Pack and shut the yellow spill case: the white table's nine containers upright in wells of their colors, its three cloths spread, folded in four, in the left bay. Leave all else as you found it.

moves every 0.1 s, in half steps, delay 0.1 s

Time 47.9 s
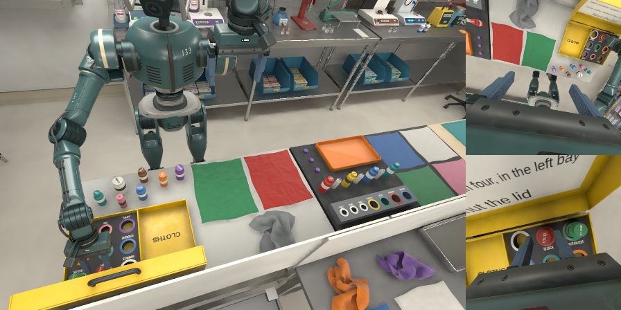C552 R422714295512590459404500471043e384662386 L514590379499600501404499470110e527572443

R493478557500480500500
R490496573503474500500
R489500587503474500500
R489500596502474501500e420498545
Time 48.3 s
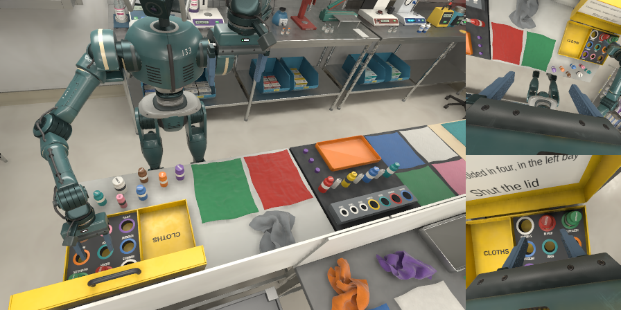C552 R421707308517590461408500460065e370663392 L514590379499600501404499470110e527572443

R488502597502474501500
R488502597503472500500
R488502597503472500500
R488500597502474501500
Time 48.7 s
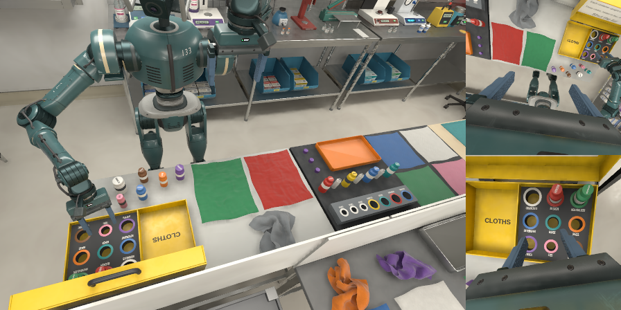C552 R418707328524591465418499443065e353662402 L514590379499600501404499470110e527572443

R488500597502474501500
R488500597503472500500
R488502597503472500500
R488502597503474500500
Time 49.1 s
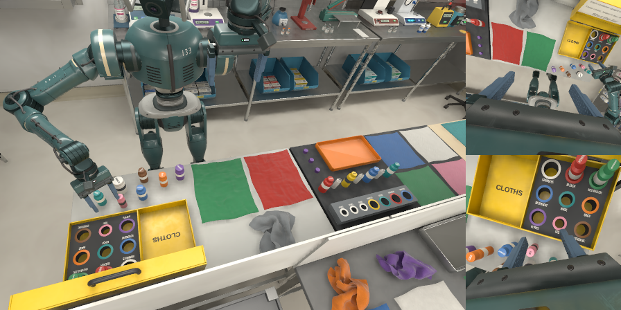C552 R416707350529591471431499428065e341657412 L514590379499600501404499470110e527572443

R488500595503474500500
R491500582502472501500
R493506567502472501500
R492526559503482500500
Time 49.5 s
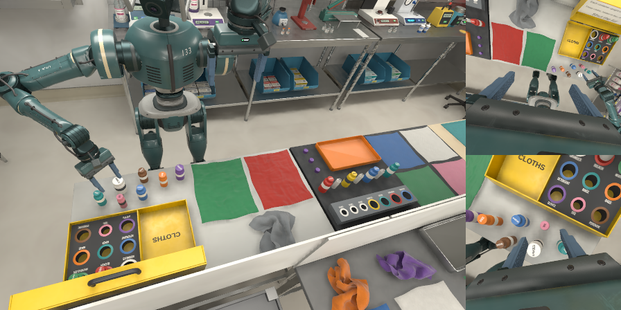C552 R413707370533592478447499415065e332647421 L514590379499600501404499470110e527572443

R492546553
R496550533500498500500
R498540512
R500522500
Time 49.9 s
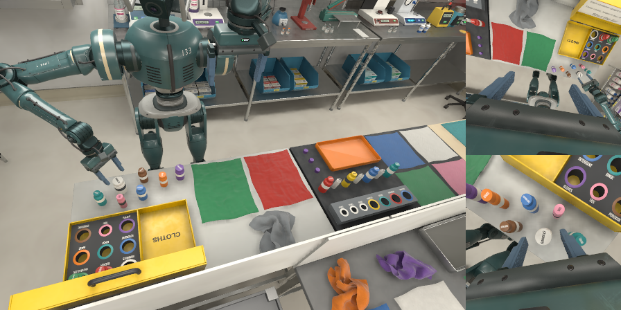C552 R412714380535592482454500411065e330643425 L514590379499600501404499470110e527572443

hold
hold
R500500500
R501502498
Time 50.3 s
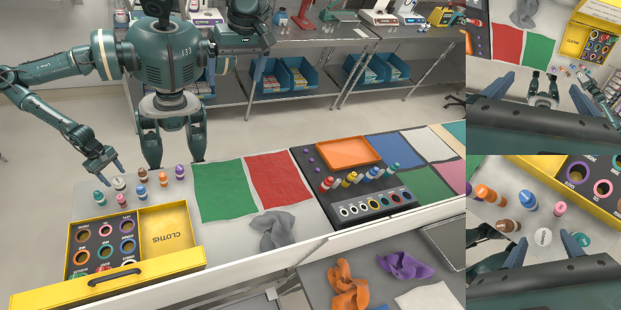C552 R412718380535592482454500411065e330645425 L514590379499600500404499470110e527572443

R501508498
R503516500
R504528501
R506534500
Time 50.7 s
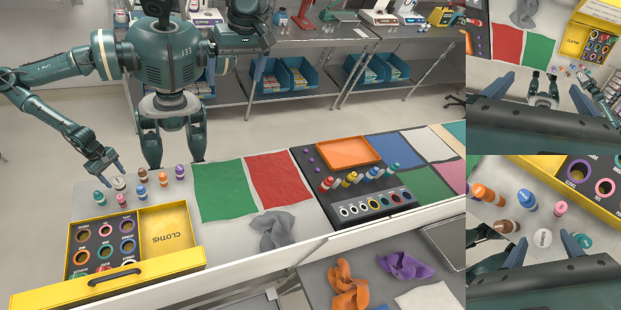C552 R412721380535592482454500411065e330646424 L514590379499600500404499470110e527572443

R504528498
R503518500
hold
hold
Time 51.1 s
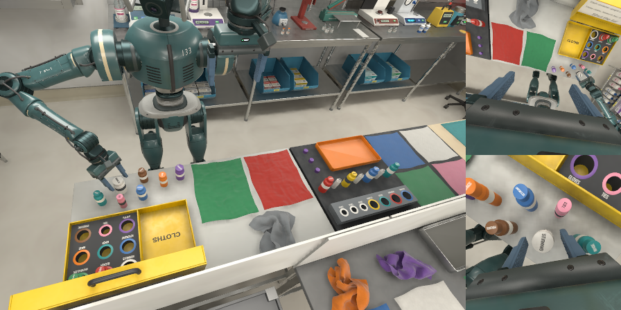C552 R413726380535592482454500411065e332650424 L514590379499600500404499470110e527572443

R500500500502500501495
hold
R500500500500500500495
R500500500498500499495
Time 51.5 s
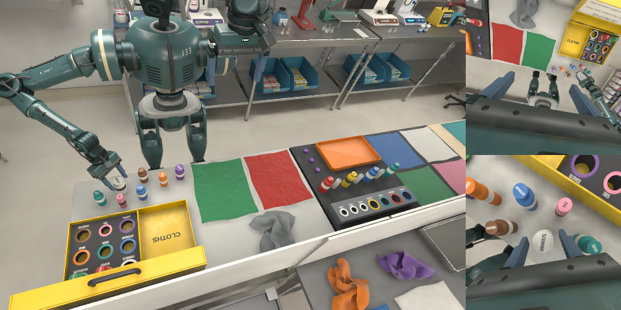C552 R413726380534592483454500411059e332651424 L514590379499600500404499470110e527572443

hold
R500500500500500500495
hold
R500500500500500500495
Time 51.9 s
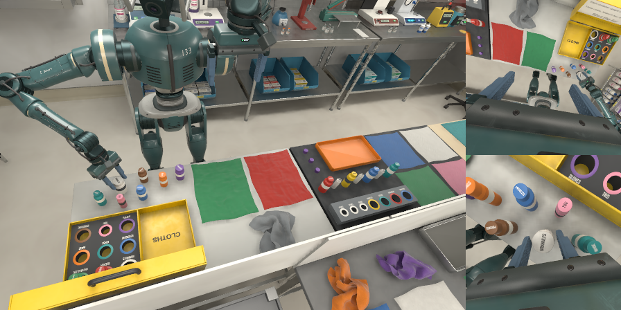C552 R413726380535592482454500411050e332650424 L514590379499600500404499470110e527572443

hold
R500500500500500500495
hold
R500500500500500500495
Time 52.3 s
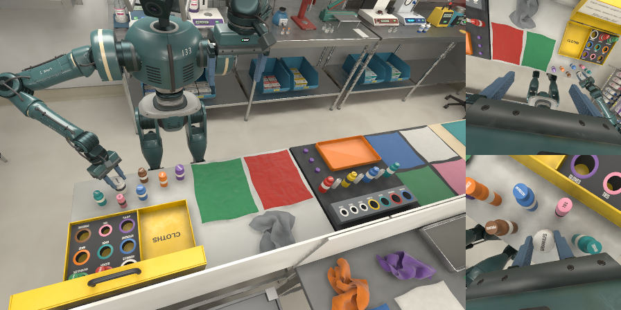C552 R413726380535592482454500411040e332650424 L514590379499600500404499470110e527572443

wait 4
R500482500
R500460500
R500434500
R500416497
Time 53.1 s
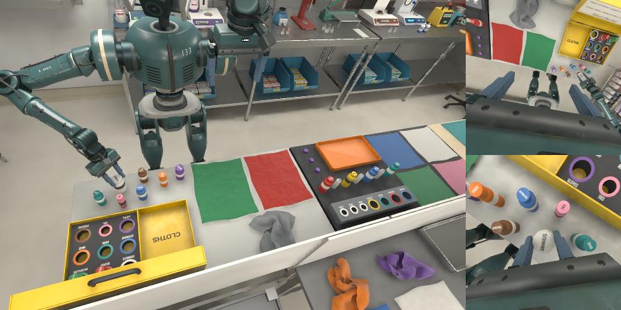C552 R413720380535592482454500411040e331648424 L514590379499600501404499470110e527572443

R502410491
R507416482500502500500
R514440465500508500500
R518466447500514500500
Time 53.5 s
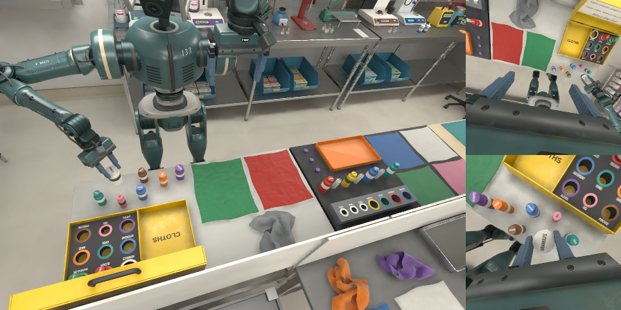C552 R414702377534592481453500412040e330642424 L514590379499600500404499470110e527572443

R522486434500520500500e531542458
R525498427500524500500
R527502418500526500500
R528504414500526500500
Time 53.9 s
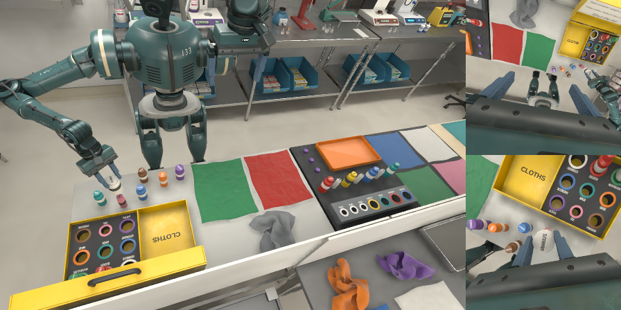C552 R419700363531592477440501420040e336650416 L514590379499600500404500470110e527572443

R530504412500526500500
R530504415498524499500
R530502415497524500500
R528504414499526502500
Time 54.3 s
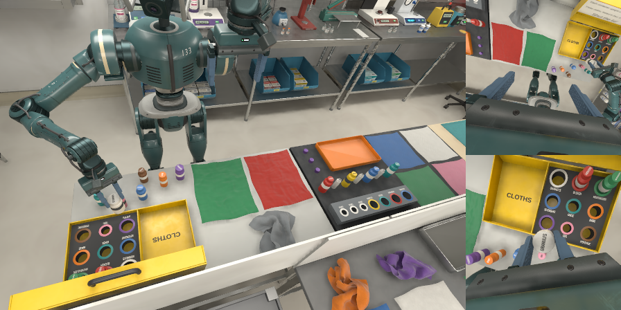C552 R425701344527592472426501433040e349660405 L514590379499600500404500470110e527572443

R528504414500526500500
R528504414500524500500
R528502414499524502500
R528502414497526500500
